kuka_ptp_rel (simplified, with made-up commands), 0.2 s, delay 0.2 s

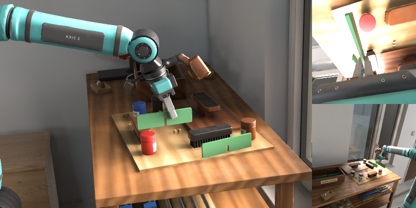R joints 38 -8 112 5 59 -16, 524 -341 935, 28 -13 -95, 40 91 0, 5. Base. Camera -364 -1482 1472, 56 76 -33, 79 -61 -7

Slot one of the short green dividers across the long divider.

PTP_REL {A1 -5.17, A2 0.53, A3 -0.45, A4 -1.44, A5 -0.38, A6 4.99}
GRIP(0.2)
